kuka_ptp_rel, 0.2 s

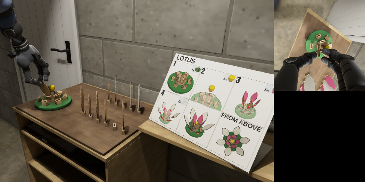R joints 65 136 -79 131 -53 -3 116, 260 -792 164, 34 -20 -92, 82 -41 40, 13, tips 0 -19 176, 15 17 178, -15 17 178. Torso joints 661. Base. Camera -790 -1012 511, 90 -21 -38, -22 -98 1

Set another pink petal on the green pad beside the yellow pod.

PTP_REL {A1 -1.05, A2 1.61, A3 2.62, A4 -0.21, A5 -1.32, A6 3.31, A7 0.63}
GRIP(14.0)
